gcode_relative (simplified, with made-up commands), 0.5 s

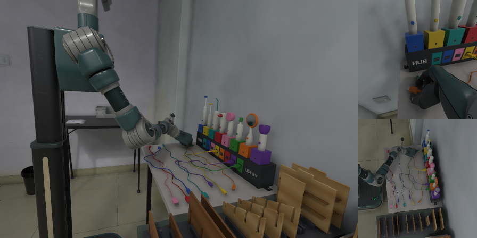R 580 147 15, 32 57 -76, 88 -47 2, 15, tips 15 25 124, 15 68 126, 6 43 74, -10 40 66, -21 39 59. Base. Camera 153 -820 355, 35 92 -17, 94 -34 6

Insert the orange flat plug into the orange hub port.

G91 G1 X0.1 Y-3.1 Z-4.2 A-0.2 B-0.4 C-0.4 S0.0
M100 (thumb) 0.8 7.4 0.3
M100 (index) 1.5 -11.6 0.2
